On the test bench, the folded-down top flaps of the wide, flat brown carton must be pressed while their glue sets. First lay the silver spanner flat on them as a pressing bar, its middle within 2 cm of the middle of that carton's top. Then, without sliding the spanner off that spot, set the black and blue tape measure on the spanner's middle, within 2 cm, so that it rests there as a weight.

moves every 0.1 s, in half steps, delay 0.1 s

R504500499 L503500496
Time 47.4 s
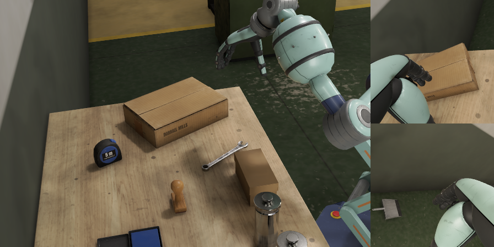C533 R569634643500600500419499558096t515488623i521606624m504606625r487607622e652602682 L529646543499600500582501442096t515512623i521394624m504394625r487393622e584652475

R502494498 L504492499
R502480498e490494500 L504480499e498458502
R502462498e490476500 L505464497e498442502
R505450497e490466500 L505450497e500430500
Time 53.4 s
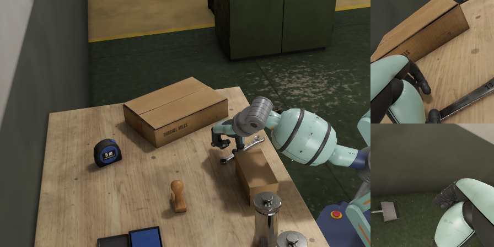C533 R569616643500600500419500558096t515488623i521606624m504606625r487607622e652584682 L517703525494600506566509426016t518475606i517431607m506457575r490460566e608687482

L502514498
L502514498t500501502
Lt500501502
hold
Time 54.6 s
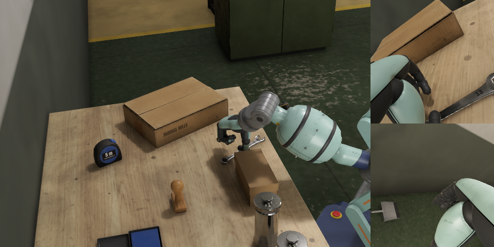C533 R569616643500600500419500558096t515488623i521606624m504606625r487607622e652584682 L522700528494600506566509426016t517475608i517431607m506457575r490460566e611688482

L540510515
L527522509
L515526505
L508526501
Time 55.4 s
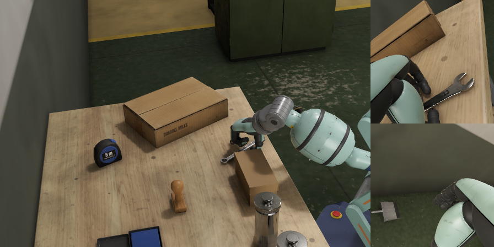C533 R570616643500600500419500558096t515488623i521606624m504606625r487607622e652584682 L530706531494600506566509426015t517474605i517431607m506457575r490460566e619692483

Lt501501502
hold
Lt500500502i500501500
Lt500496501i500505500
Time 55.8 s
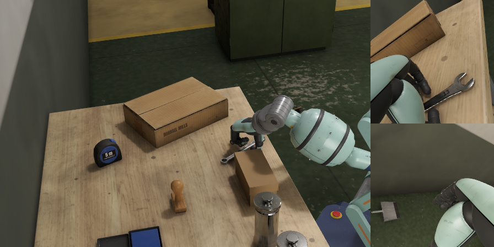C533 R570616643500600500419500558096t515488623i521606624m504606625r487607622e652584682 L530706531494600506566509426015t517474605i517431607m506457575r490460566e619692483

hold
Li501505500
Li501505500
Lt501498501i501505500
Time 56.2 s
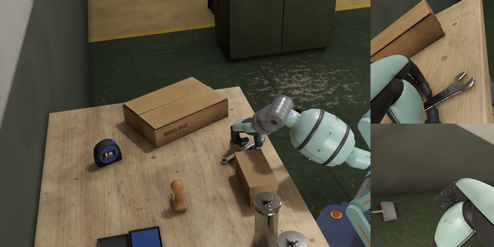C533 R570616643500600500419500558096t515488623i521606624m504606625r487607622e652584682 L530706531494600506566508426009t517471605i518436608m506457574r490460566e619692483

Lt500498501i500505500
Lt501497501i500505500
Lt500497501i500505500
Lt501497501i501505500
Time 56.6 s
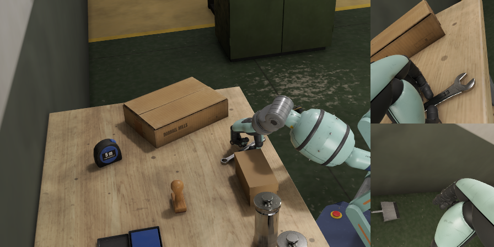C533 R570616643500600500419500558096t515488623i521606624m504606625r487607622e652584682 L530706531494600506566509426004t517468605i518442608m506457574r490460566e619692483

Lt501500500i500501499
Lt501498499i501503498m500500498r500500499
Lm500500497r500500497
L502498500t500497499i500504498m500500497
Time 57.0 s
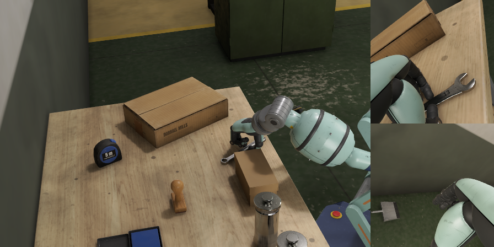C533 R570616643500600500419500558096t515488623i521606624m504606625r487607622e652584682 L530706531494600506566509426002t518467605i519443608m506457573r490460565e619692483

L502488500t500498500i500504498m500500497r500500497
L502472500m500500497r500499497
L502454498500502500500
L503430496500506500500t500496498i501506498m500500497r500499498
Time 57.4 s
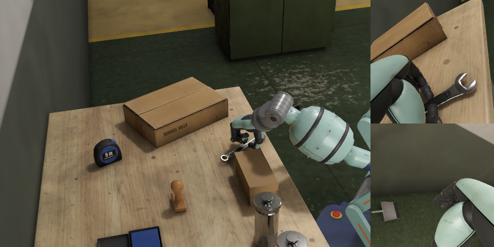C533 R569616643500600500419500558096t515488623i521606624m504606625r487607622e652584682 L530702531495600506566508425001t518467607i519443607m506457569r490459561e618692483

L502412500500510500500t500495497r500499498
L492404509500516500500t500494497i501506498m500500497r500499497
L480410519500520500500
L458440541500522500500t500493496m500499497r500499498
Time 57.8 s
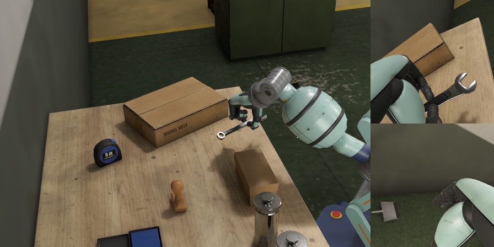C533 R570616643500600500419500558096t515488623i521606624m504606625r487607622e652584682 L528683533495600507559509419001t518467607i519445608m506457566r490458558e608684480

L440472562500522500500
L438494562500518500500e418412505
L447504555500514500500e432414506
L457508547500512500500t500493495m500499499r500500499e438432517
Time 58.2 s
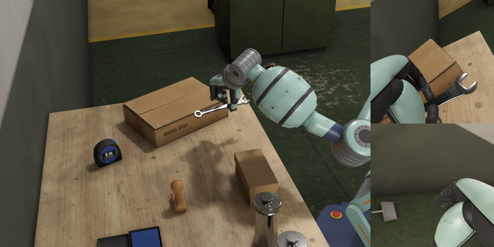C533 R569616643500600500419500558096t515488623i521606624m504606625r487607622e652584682 L515678545497600506546507411001t518467607i519445608m506456564r490457557e592668479

L462510540502510500500
L463508534502510502500
L461506536502510502500e441510566
L455506545502510502500e435542598
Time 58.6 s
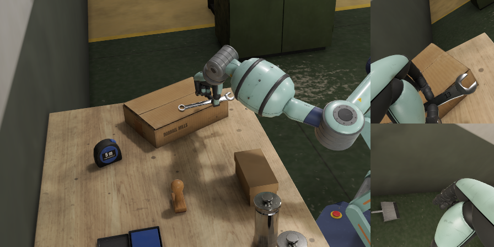C533 R569616643500600500419500558096t515488623i521606624m504606625r487607622e652584682 L505679554498600506539507408002t517467607i519445608m506455563r490457556e581658483

L445508557502514502500e428548625
L439506564500516502500e426524635
L441504566500516502500
L446502559500514502500
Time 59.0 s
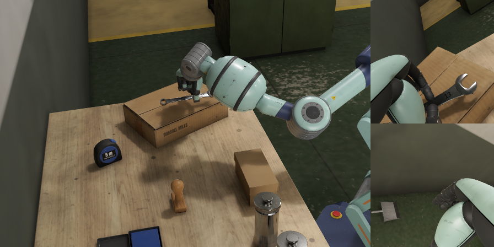C533 R569616643500600500419500558096t515488623i521606624m504606625r487607622e652584682 L492681566499600506529507404002t517467607i519445608m506455563r490457556e569664503

L459502545500510502500
L472500531502508502500
L489498514
hold
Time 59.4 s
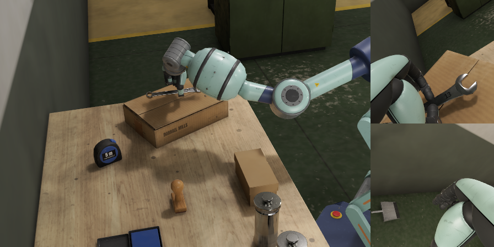C533 R569616643500600500419500558096t515488623i521606624m504606625r487607622e652584682 L483682576499600507521507402002t517467607i519445608m506455563r490457556e560660521

L505498497500498502500
hold
Lt501492494i501504499
hold
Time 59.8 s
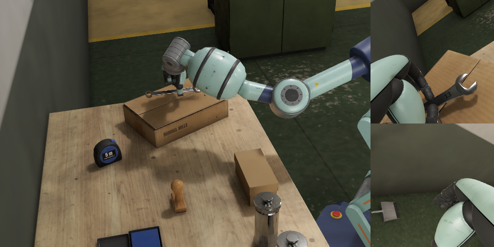C533 R569616643500600500419500558096t515488623i521606624m504606625r487607622e652584682 L483682576499600506521506403002t517467607i519445608m506455563r490457556e560660521

hold
L505500497
hold
hold
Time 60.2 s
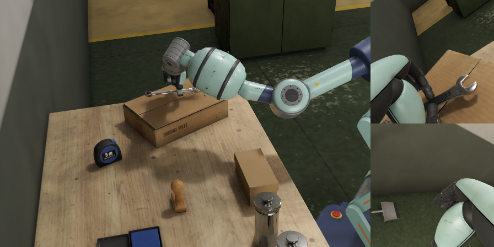C533 R569616643500600500419500558096t515488623i521606624m504606625r487607622e652584682 L483682576499600506521506403002t517466606i519443610m506455563r490457556e560660521

L505500497
L505510493i501508496
L504522491t501495497
L502524490t500498499i500506496m500501501r500500501
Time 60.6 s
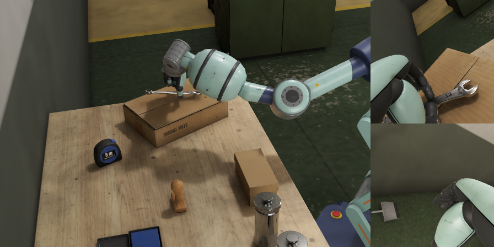C533 R569616643500600500419500558096t515488623i521606624m504606625r487607622e652584682 L483684575499600506521506403001t517465605i519442610m506455563r490457556e560661521

L503520494m500501502r500501502
L505516497
L504512499m500500503r500501502
L505506497
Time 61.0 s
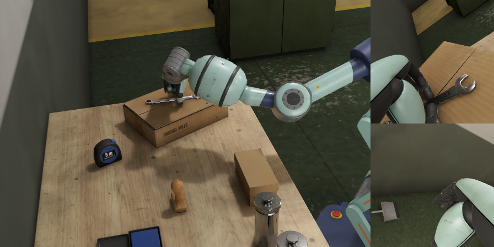C533 R569616643500600500419500558096t515488623i521606624m504606625r487607622e652584682 L483688574499600506521507403001t517465606i518442609m506456565r490458558e561662520

Lt501496498i502507496m500500501
L504506499
Lt501495498i502508496m500500498r500499499
Lt500496498i500506497
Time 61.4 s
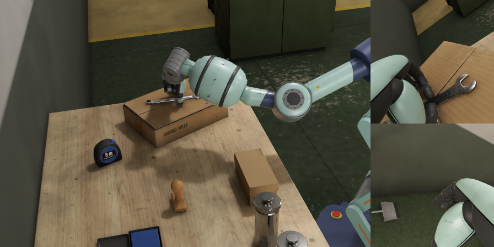C533 R569616643500600500419500558096t515488623i521606624m504606625r487607622e652584682 L483688574498600506522507403001t518465605i519442609m506456565r490458558e561662520

Lt500499499i500502499m500499500
L506502499t500501500i500499500m500500501r500501501
hold
L504500499t500502500i500499500
L505498497i500499500
L505496497t500504501i499496500
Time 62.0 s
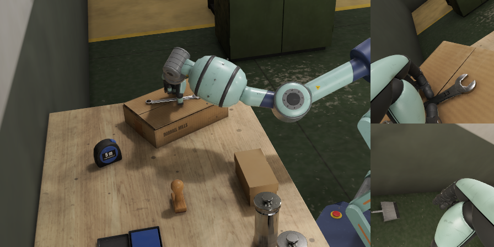C533 R569616643500600500419500558096t515488623i521606624m504606625r487607622e652584682 L483689574499600506521506403003t517467605i519441609m506456566r490459559e561663520

Lt500507502i499491499m500500503r500500502
L504496499t500508502i499491499m500501505r500501504
L504496499t500504500i499495499m500500506r500501505
Lm500500505r500501504
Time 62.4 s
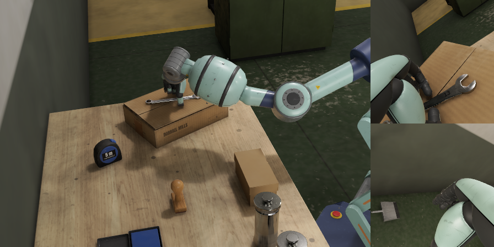C533 R569616643500600500419500558096t515488623i521606624m504606625r487607622e652584682 L483688574499600506521506403014t517474607i518433608m506456569r490459561e561662520

L507498497r500500503
Lt500499500m500500502
hold
L504496499
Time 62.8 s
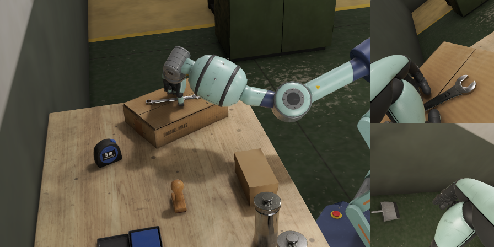C533 R569616643500600500419500558096t515488623i521606624m504606625r487607622e652584682 L483688574498600506521506403016t517475606i517432608m506456574r490460565e561662520

L504482499
L504464499
L507446497497496508500
L505434495493494517500
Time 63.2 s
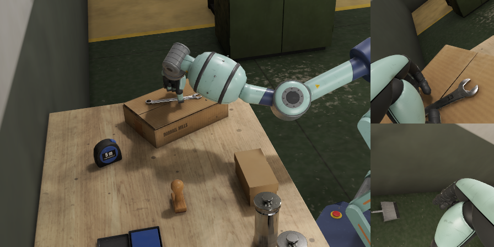C533 R569616643500600500419500558096t515488623i521606624m504606625r487607622e652584682 L483684574499600506521506403015t517474606i517432608m506456574r490460566e560661520

L491438480489490528500
L476450463486486534500
L460476444486486532500
L446496431488488530500
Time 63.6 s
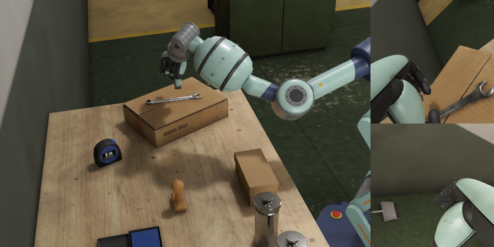C533 R570616643500600500419500558096t515488623i521606624m504606625r487607622e652584682 L479671570479598497528502404015t517474606i517432608m506456574r490460566e561657515

L440508426489490528500
L443512424488488530500
L444512427486488530500
L444510427486488530500
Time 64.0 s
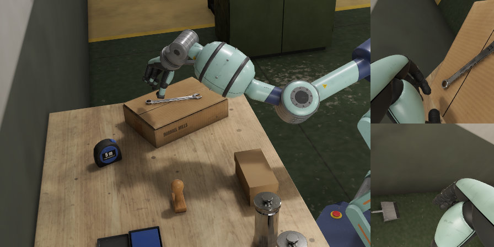C533 R569616643500600500419500558096t515488623i521606624m504606625r487607622e652584682 L465672554459590485536500407015t517474606i517432608m506456574r490460566e563657509

L448510431489490528500
L451512436489490526500
L461508448492492523500
L474506463493494517500
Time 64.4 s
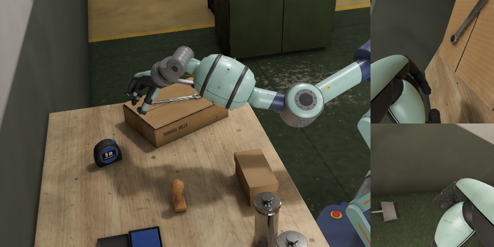C533 R569616643500600500419500558096t515488623i521606624m504606625r487607622e652584682 L452673538443577472543500410015t517474606i517432608m506456574r490460566e564657506

L491502480
L503500494
hold
hold
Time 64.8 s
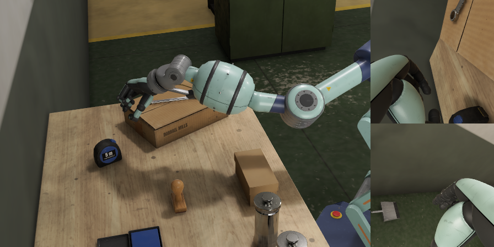C533 R569616643500600500419500558096t515488623i521606624m504606625r487607622e652584682 L448674533438572468545500411015t517474606i517432608m506456574r490460566e565657506

L505500497
Lt500502504i500497506m500500504
Lt500512513i500485515m499498521
Lt501526517i502472516m499478542
Lt499529512i503472509m500445544
Lt499525503i505481501m501447527
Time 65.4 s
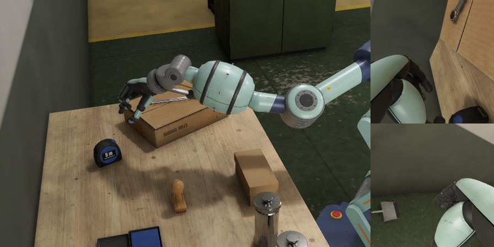C533 R569616643500600500419500558096t515488623i521606624m504606625r487607622e652584682 L448674533438572468545500411038t518487620i517414623m505453598r490460566e565657506

Lt498513499i505494500m501467507
Lt498506499i504496500m501483500
Lt499503500
hold
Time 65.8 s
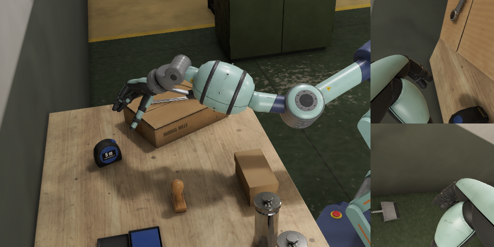C533 R569616643500600500419500558096t515488623i521606624m504606625r487607622e652584682 L448674533438572468545500411096t516511623i523396625m506399625r490460566e565657506

hold
L499516492497494508500t500497501i500502501m500502500
L493536484494492513500t500494502i500505501m500506500
L486548479491490517500t499491501i500509500m500509499
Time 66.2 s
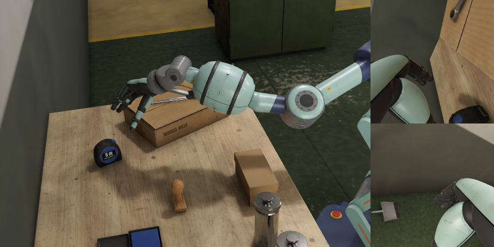C533 R569616643500600500419500558096t515488623i521606624m504606625r487607622e652584682 L447675533437570466547500412096t516512623i524397625m506394626r490460566e565658506

L480550476493490517500t499490501i500510500m500510500
L476550477496494509500t500490500i500509499m500510500
L474548477t500490500i500509500m500511501
L477538480t500491500i500510500m500511500
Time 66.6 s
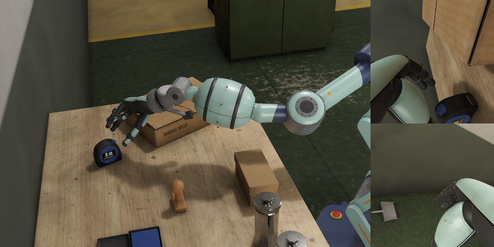C533 R569616643500600500419500558096t515488623i521606624m504606625r487607622e652584682 L442686528433562459552500415077t515500625i524409626m506406625r490460566e566663508

L483530485t500490500i500510500m500511500
L490520488500500502500t500490500i500504500m500505500
L498512491t500498500i500504500m500505500
L505504495t500498500
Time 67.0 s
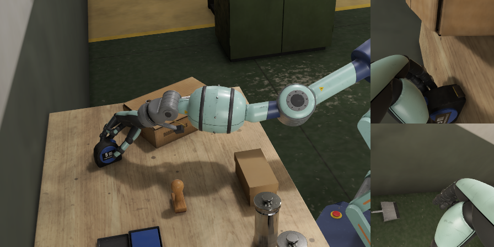C533 R569616643500600500419500558096t515488623i521606624m504606625r487607622e652584682 L436694524433562459552500415053t515488625i524420625m506419626r490460566e562661515

Li500502500m500502500
Lt500491499i500504500m500504499r500500499
Lt500499500i500500499m500501500r500500501
Lt500500499i500502500m500502500r500500501
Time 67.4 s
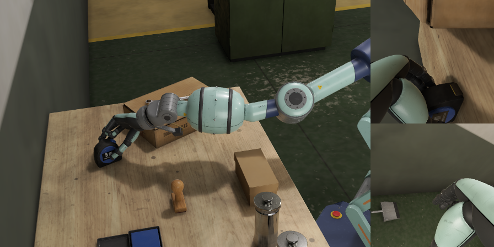C533 R569616643500600500419500558096t515488623i521606624m504606625r487607622e652584682 L435695524433562459552500415047t515484625i524423626m506422625r490460565e562661517

Lt500499500i500504500m500504500
Lt500495500m500505500
Li500505500m500505500
Lt500496500i500505500m500505500
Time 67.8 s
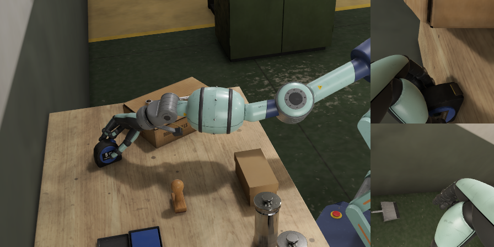C533 R569616643500600500419500558096t515488623i521606624m504606625r487607622e652584682 L435695524433562459552500415038t515480624i524428625m506427625r490460566e562661517

Lt500496500i500505500m500505500
Lt500496500i500505500m500505500
Lt500496500i500505500m500505500
Lt500496499i500502499m500502499
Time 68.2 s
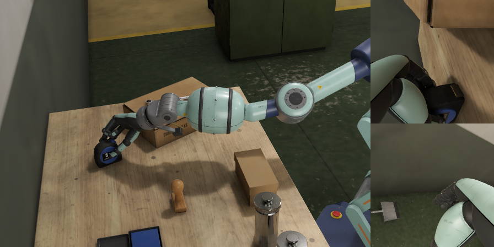C533 R569616643500600500419500558096t515488623i521606624m504606625r487607622e652584682 L435695524433562459552500415030t515477625i524433626m506432626r490460566e562661517

Lt501488497i499504498m500504498r500500498
Lt502480495i499507498m500507497r500500497
Lt502480495i499509498m500509497
L511494498i499510498m499510497r500500497
L511482498t501481495i499511497m499510496r500500497
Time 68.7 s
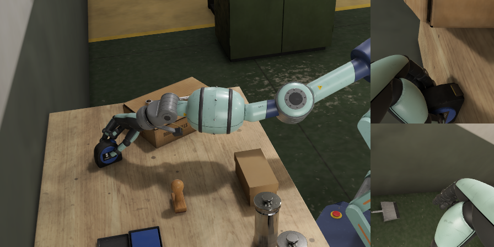C533 R569616643500600500419500558096t515488623i521606624m504606625r487607622e652584682 L435695524433562459552500415027t515475624i524433625m507433625r490459564e562661517

L512464500
L518440503500504500500r500500497
L525422507500508500500
L535410510502512500500r500499497
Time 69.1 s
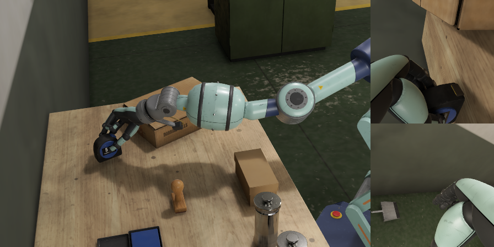C533 R569616643500600500419500558096t515488623i521606624m504606625r487607622e652584682 L436688525432562460551499414027t516475624i524433625m506433625r490459560e562660514

L543410520502514500500
L554426536500514500500
L565448555500516500500m500509497r500499498e510498479
L572472564500516500500
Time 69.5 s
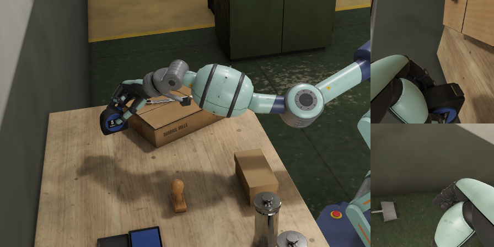C533 R569616643500600500419500558096t515488623i521606624m504606625r487607622e652584682 L443670531429562467542500409027t516475624i524434625m506433625r490458558e565657505

L573488568500514500500
L574496571502514500500
L574498571502514500500
L574498571502514500500
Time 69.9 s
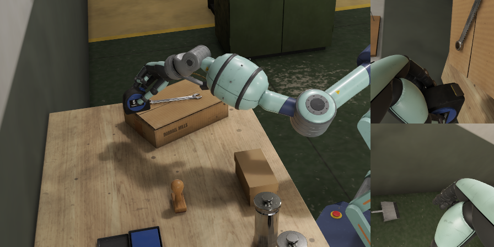C533 R569616643500600500419500558096t515488623i521606624m504606625r487607622e652584682 L458666547425561475531500405027t516475624i524434625m507433625r490458556e570657496

L572496570500514500500
L570498570500512500500
L565502565502512500500
L555510553502510498500
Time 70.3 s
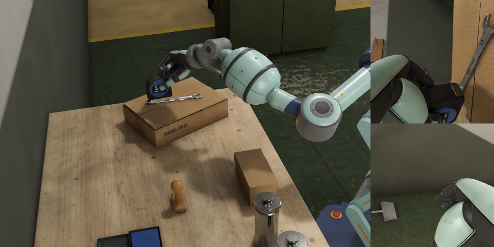C533 R569616643500600500419500558096t515488623i521606624m504606625r487607622e652584682 L473666564423561483521500402027t516475624i524434625m507433625r490458556e572659494

L542518536500510498500
L527524519500506500500
L511524504
L506514499
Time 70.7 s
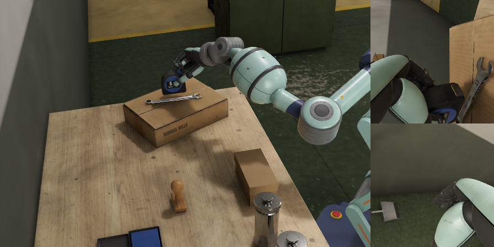C533 R569616643500600500419500558096t515488623i521606624m504606625r487607622e652584682 L482670574422562489514500401027t516475624i524434625m507433625r490458556e573661494

L505502497
hold
hold
hold
hold
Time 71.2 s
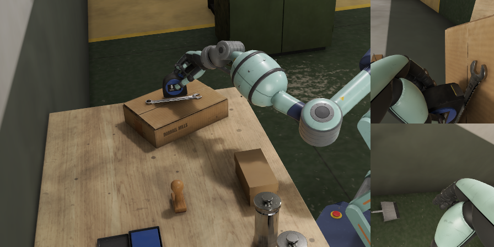C533 R569616643500600500419500558096t515488623i521606624m504606625r487607622e652584682 L482672574422562489514500401027t516475624i524434625m507433625r490458556e574662494

L503496494
L503496492
hold
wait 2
L502506498
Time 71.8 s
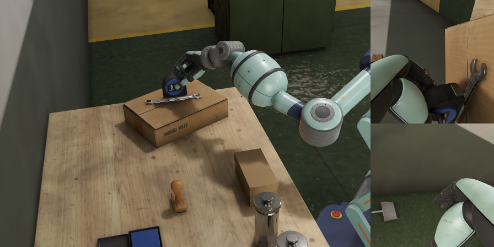C533 R569616643500600500419500558096t515488623i521606624m504606625r487607622e652584682 L482672574422562489514500401027t516475624i524434625m507433625r490458556e574662494

L502514498
L503516496
L503512496
L505508497
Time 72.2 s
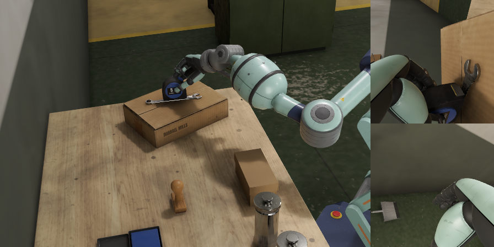C533 R569616643500600500419500558096t515488623i521606624m504606625r487607622e652584682 L482675574422562489514500401027t516475624i524434625m507433625r490458556e574663494

L505504497
hold
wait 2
L503502496t500490498i499505499m500505499
Lt501500500i500501500m500501500
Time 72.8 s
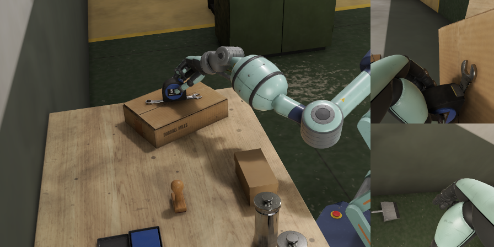C533 R569616643500600500419500558096t515488623i521606624m504606625r487607622e652584682 L482676574422561489514500401027t515475624i524434625m507433625r490458556e574663494

Lt500501500i500499500m500499500
hold
Lt500500499i500499500m500499500
Lt500501500i500499500m500499500
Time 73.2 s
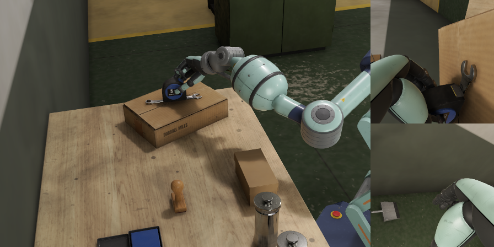C533 R569616643500600500419500558096t515488623i521606624m504606625r487607622e652584682 L482676574422561489514500401030t515477625i524432625m507432626r490458556e574664494

Lt501504500i500494500m500495500r500500501
Lt500508500i500491500m500491500r500501505
Li500492500m500491500r500501505
Lt500504500r500501505
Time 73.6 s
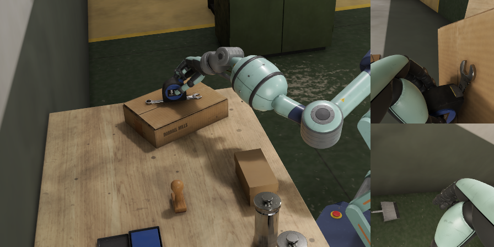C533 R569616643500600500419500558096t515488623i521606624m504606625r487607622e652584682 L482676574422562489514500401040t516481624i524427625m507427626r490458557e574664494

Lt500501500r500501505
Lr500501505
hold
hold
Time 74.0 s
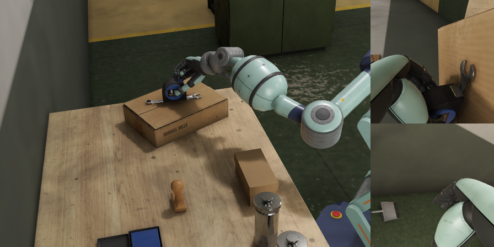C533 R569616643500600500419500558096t515488623i521606624m504606625r487607622e652584682 L482676574422562489514500401048t515485624i524422625m507421626r490460565e574664494

L511486496t500503500i499496500m500497500
L519474497t500505500i499493500m500494500
L529460499t500505500
L539448499i500497500
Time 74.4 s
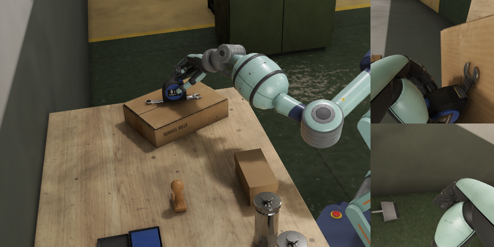C533 R569616643500600500419500558096t515488623i521606624m504606625r487607622e652584682 L483674574422561489514500401054t515488624i524419625m507418626r490460566e574663493

L553440502
L564440504
L565444502
L561452501
